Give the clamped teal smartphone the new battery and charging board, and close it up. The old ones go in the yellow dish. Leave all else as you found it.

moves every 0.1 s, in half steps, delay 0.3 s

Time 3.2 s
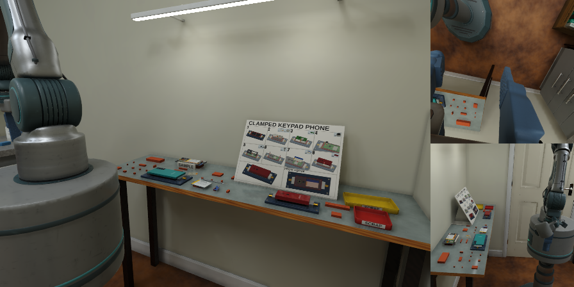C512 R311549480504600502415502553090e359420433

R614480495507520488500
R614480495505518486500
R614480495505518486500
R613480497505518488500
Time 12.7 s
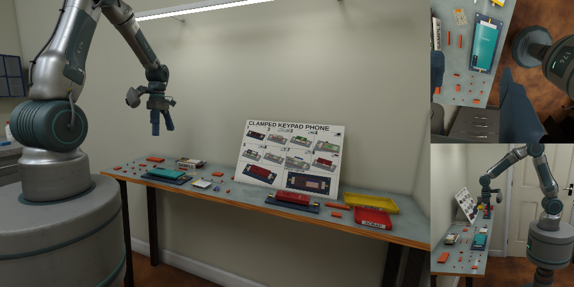C512 R436550509496599491455490411090e411431441

R500538498e500542502
R500536498e500542502
R500538498e500542502
R500538498e500542502
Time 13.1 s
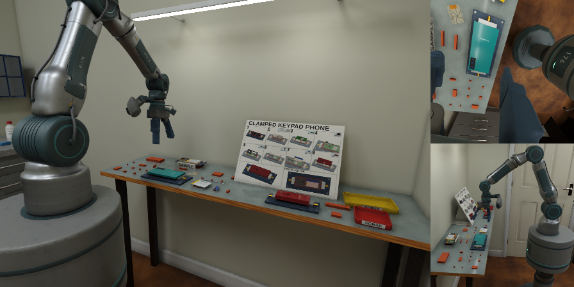C512 R436559509496599491455490411090e411440441

R500540498e503544503
R500538498e500544502
R500538498e500544502
R500530498e500542498
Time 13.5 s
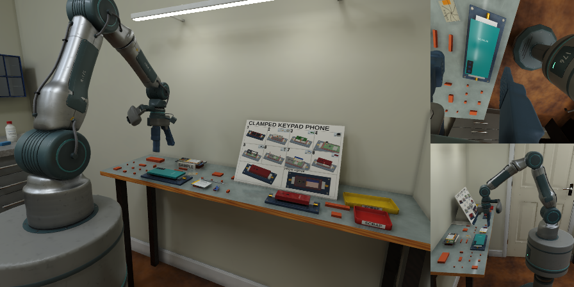C512 R436567509496599491455490411090e411448441

R500520498e500532498
R500508498e500516500
hold
hold
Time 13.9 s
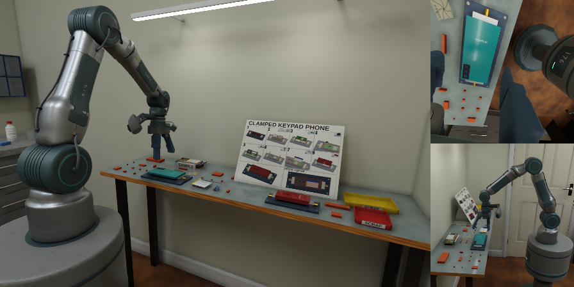C512 R436576509496599491455490411090e410457441

hold
hold
R500518502500498500500
R503536505
R504546507
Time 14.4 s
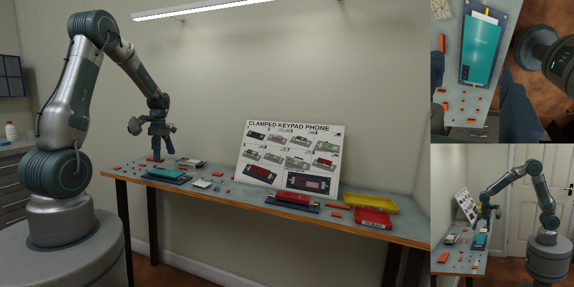C512 R436577509496599491455490411090e410459440

R504544507502500501500
R503544505
R503542505
R503526503500498500500
